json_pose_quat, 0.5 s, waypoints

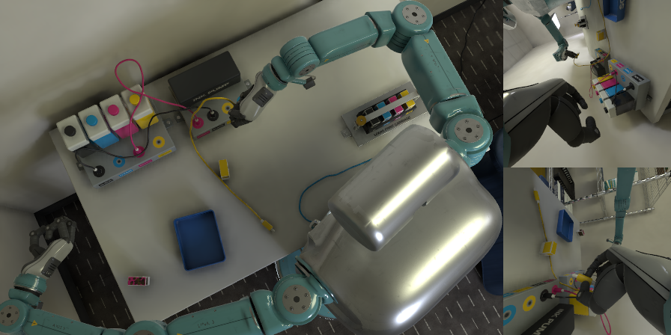R 493 43 185, 50 32 -80, -37 92 13, 2, tips 18 35 105, 19 58 108, 6 45 63. L 567 534 223, 88 -27 -40, 26 96 -9, 11, tips 18 -29 106, 17 -65 108, 7 -44 74. Base. Camera 184 260 1407, 14 -12 -98, -67 -74 0
{"right": {"position": [0.493, 0.043, 0.185], "rotation": [0.289, -0.161, 0.936, 0.121], "gripper": 0.002, "thumb": [0.018, 0.035, 0.105], "index": [0.019, 0.058, 0.108], "middle": [0.006, 0.045, 0.063]}, "left": {"position": [0.567, 0.534, 0.223], "rotation": [0.538, 0.083, 0.832, -0.109], "gripper": 0.011, "thumb": [0.018, -0.029, 0.106], "index": [0.017, -0.065, 0.108], "middle": [0.007, -0.044, 0.074]}, "base": [0.000, 0.000, 0.000]}

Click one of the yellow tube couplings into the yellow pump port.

{"right": {"position": [0.542, 0.036, 0.132], "rotation": [0.450, -0.178, 0.867, 0.116], "gripper": 0.000, "thumb": [0.020, 0.042, 0.103], "index": [0.020, 0.049, 0.103]}, "left": {"thumb": [0.017, -0.028, 0.106], "index": [0.018, -0.065, 0.107], "middle": [0.006, -0.044, 0.074]}}
